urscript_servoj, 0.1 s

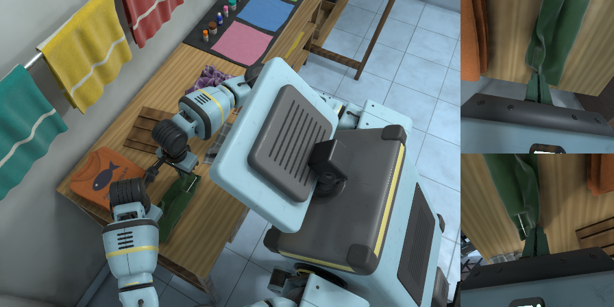R joints 137 5 -87 74 100 -97 -15, 550 27 859, -3 0 -100, 100 -9 -3, 3. L joints 139 38 -90 92 100 -97 -40, 564 201 860, -2 0 -100, -100 9 2, 2. Torso joints 234. Base. Camera 217 372 1811, 21 -43 -88, -91 -41 -2
servoj([2.3902, 0.0834, -1.5157, 1.2896, 1.7400, -1.6879, -0.2606]) # right
rq_move(249) # right
servoj([2.4232, 0.6625, -1.5685, 1.6124, 1.7496, -1.7017, -0.7029]) # left
rq_move(250) # left
set_torso([0.234])
set_base([0.000, 0.000, 0.0000])

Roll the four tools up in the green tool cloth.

servoj([2.4000, 0.0837, -1.5176, 1.3042, 1.7262, -1.6880, -0.2474]) # right
rq_move(244) # right
servoj([2.4275, 0.6726, -1.5626, 1.6322, 1.7393, -1.6901, -0.6930]) # left
rq_move(245) # left
set_base([0.000, 0.000, 0.0002])
